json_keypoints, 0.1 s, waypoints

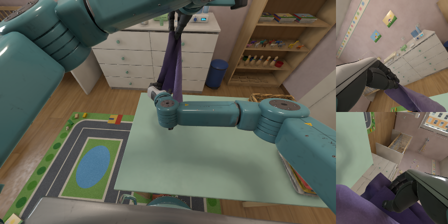R 569 60 982, 86 -34 -38, 36 93 0, 35, tips 15 22 125, 21 72 126, 4 72 125. L 575 17 1210, 32 13 -94, -87 -35 -34, 0, tips 14 -42 126, 24 -48 125, 4 -51 127. Base. Camera 136 6 1374, 61 5 -79, 9 -100 0
{"right": {"points": [465.7, 100.1, 1027.1, 559.4, 34.3, 981.9, 579.2, 85.2, 981.9], "thumb": [15.4, 22.3, 124.6], "index": [20.8, 72.0, 125.8], "middle": [4.0, 71.8, 125.4]}, "left": {"points": [537.0, 1.7, 1322.5, 566.2, 13.8, 1206.3, 583.6, 20.8, 1213.1], "thumb": [13.6, -41.8, 125.6], "index": [24.0, -48.0, 124.9], "middle": [3.7, -50.8, 126.5]}, "base": [0.0, 0.0, 0.000]}

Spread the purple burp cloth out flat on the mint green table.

{"right": {"points": [465.6, 99.5, 1027.5, 559.3, 34.3, 981.6, 579.0, 85.4, 981.8], "thumb": [15.5, 22.0, 124.6], "index": [20.8, 71.9, 125.8], "middle": [3.9, 71.6, 125.3]}, "left": {"points": [536.8, 2.1, 1322.5, 566.1, 14.3, 1206.3, 583.5, 21.3, 1213.1], "thumb": [17.4, -66.1, 116.3], "index": [19.5, -34.3, 118.3], "middle": [4.7, -42.1, 122.0]}, "base": [-0.1, -0.5, 0.000]}
